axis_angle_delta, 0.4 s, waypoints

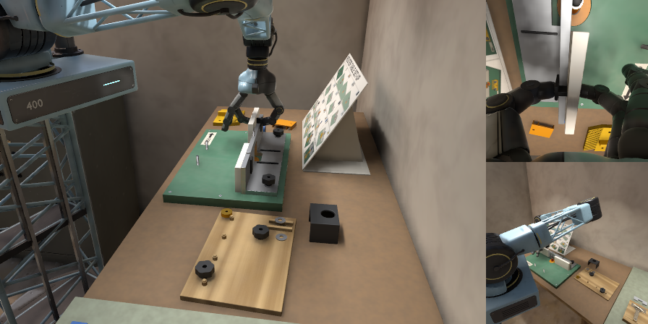R 383 510 95, 0 -1 -100, -92 -39 1, 27, tips 0 -27 157, 30 95 176, 0 24 159, -30 95 176. Base. Camera 943 -490 518, -47 77 -44, 86 52 -1

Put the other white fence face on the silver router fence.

position: 0.0 0.1 -1.0; gripper: 1.3; thumb: 0.0 1.2 -0.6; index: 0.0 0.0 0.0; middle: 0.0 -2.0 -1.0; ring: 0.0 0.0 0.0
base: 0.0 0.0 0.0
